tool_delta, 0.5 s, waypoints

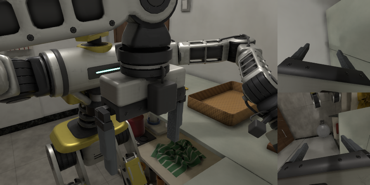R 7 192 251, 0 100 0, 80 0 60, 110. L 349 289 271, 36 60 -72, -1 77 64, 92. Base. Camera 1246, -1 37 93, 100 2 0

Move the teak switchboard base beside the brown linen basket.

R500500500 L405514525488471420500 B500500500
